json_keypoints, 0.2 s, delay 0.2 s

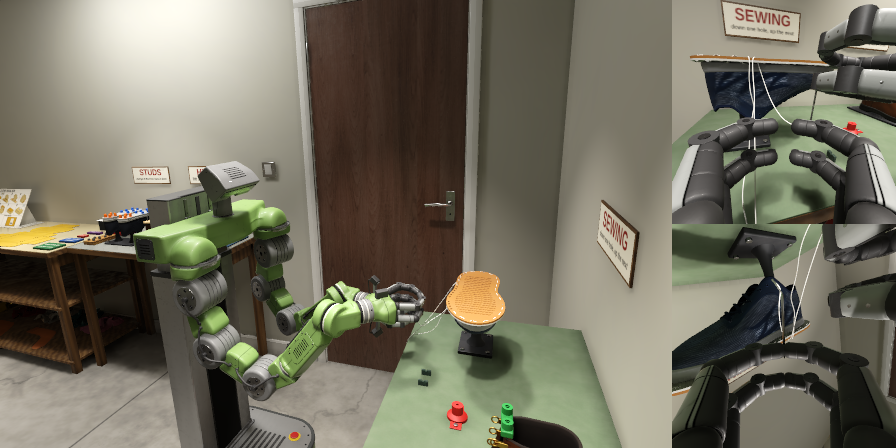R 677 -33 976, 73 68 0, -67 72 20, 0, tips 18 -5 131, 18 7 131, -18 6 131, -18 -5 131. L 642 16 904, 98 -21 0, -21 -98 0, 12, tips 18 14 131, 18 -14 131, -18 -14 130, -18 14 131. Base. Camera 890 -1037 1444, -40 89 -24, 92 40 -5
{"right": {"points": [588.7, -115.0, 975.9, 683.3, -40.6, 974.2, 670.0, -26.2, 978.2], "thumb": [18.4, -5.4, 130.8], "index": [18.4, 6.6, 131.0], "middle": [-18.4, 6.1, 131.4], "ring": [-18.4, -5.4, 131.4]}, "left": {"points": [524.7, 41.1, 903.6, 638.6, 0.2, 904.0, 645.3, 31.5, 903.9], "thumb": [18.4, 14.2, 130.7], "index": [18.4, -13.7, 130.7], "middle": [-18.4, -14.1, 130.4], "ring": [-18.4, 13.8, 130.5]}, "base": [0.0, 0.0, 0.000]}

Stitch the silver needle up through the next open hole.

{"right": {"points": [593.8, -102.1, 979.6, 685.4, -23.9, 979.5, 670.8, -9.5, 979.6], "thumb": [18.4, -1.4, 128.8], "index": [18.4, 0.6, 127.7], "middle": [-18.4, -0.6, 127.7], "ring": [-18.4, 1.3, 127.7]}, "left": {"points": [534.1, 9.3, 902.0, 648.5, -30.6, 901.8, 654.9, 0.7, 901.7], "thumb": [18.4, 14.2, 130.8], "index": [18.4, -14.0, 130.9], "middle": [-18.4, -14.3, 130.5], "ring": [-18.4, 14.0, 130.6]}, "base": [0.1, 0.0, 0.000]}
